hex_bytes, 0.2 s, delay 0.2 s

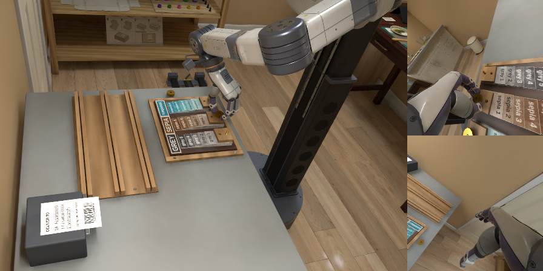R -47 373 1086, 0 100 0, -95 0 -30, 96, tips 15 -12 123, 21 106 124, 4 106 125, -13 107 122, -28 104 102. L 167 684 867, 0 100 1, -83 -1 55, 18, tips 16 -29 124, 23 -63 125, 7 -62 125, -10 -43 56, -22 -42 51. Camera 731, 11 67 74, 99 -17 0

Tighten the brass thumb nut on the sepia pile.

8008008008008008000008008008008008008008008008008008008008008008008067F88007F87F4905F6D800800800800800800800800800800800800800800800
